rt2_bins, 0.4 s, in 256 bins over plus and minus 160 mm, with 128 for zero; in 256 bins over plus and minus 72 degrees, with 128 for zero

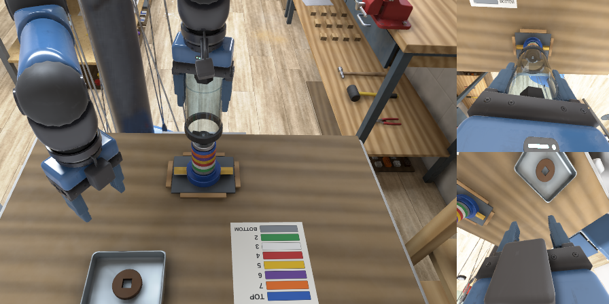R 598 -324 174, 0 0 -100, 29 -96 0, 62. L 562 -87 251, -1 0 -100, -70 -72 0, 72. Base. Camera 950 -356 653, -49 43 -76, 61 79 6

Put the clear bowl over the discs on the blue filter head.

0 128 128 128 128 128 128 87 128 128 106 128 128 128 90 128 128 128
